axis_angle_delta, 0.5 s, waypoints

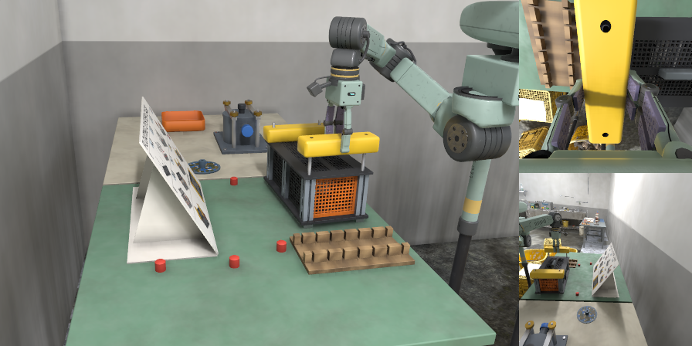R 537 -59 214, 0 0 -100, 13 -99 0, 53. Base. Camera 898 1010 549, -15 -92 -35, -99 15 2

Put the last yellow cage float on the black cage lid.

position: 0.0 0.0 -4.7; rotation: 0.46 -0.88 -0.10 0.2; gripper: 4.3
base: 0.0 0.0 0.0
